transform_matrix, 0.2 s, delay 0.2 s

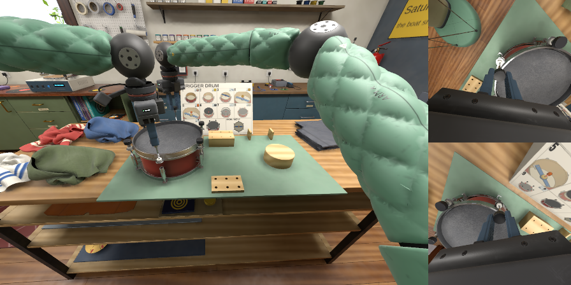R 814 203 200, 0 0 -100, 75 -66 0, 24. L 515 190 201, 0 0 -100, 89 45 0, 24. Base. Head 1 32. Camera 151 6 423, 84 1 -54, 2 -100 0
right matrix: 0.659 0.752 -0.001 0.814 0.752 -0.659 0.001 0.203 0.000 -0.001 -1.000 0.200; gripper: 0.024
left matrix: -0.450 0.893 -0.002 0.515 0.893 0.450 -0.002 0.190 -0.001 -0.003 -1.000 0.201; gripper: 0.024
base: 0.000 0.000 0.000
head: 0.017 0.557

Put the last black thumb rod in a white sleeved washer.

right matrix: 0.659 0.752 0.000 0.813 0.752 -0.659 0.000 0.203 0.000 0.000 -1.000 0.190; gripper: 0.000
left matrix: -0.450 0.893 -0.002 0.515 0.893 0.450 -0.002 0.190 -0.001 -0.003 -1.000 0.192; gripper: 0.000
head: 0.020 0.557
